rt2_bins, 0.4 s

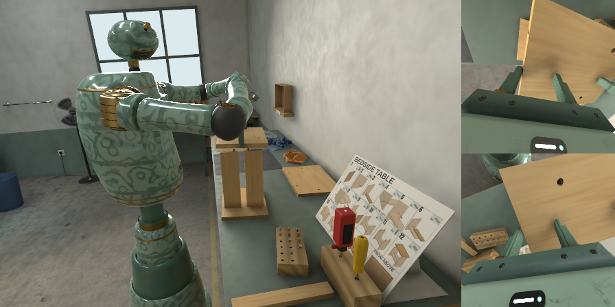R 396 -29 1164, 3 23 -97, 10 97 23, 62. L 416 176 1166, -3 -24 -97, -9 -97 24, 63. Base. Camera 284 -994 1443, 7 94 -32, 99 -9 -7

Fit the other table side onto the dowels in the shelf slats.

0 125 129 113 127 122 132 118 121 126 112 127 121 131 115 128 128 128
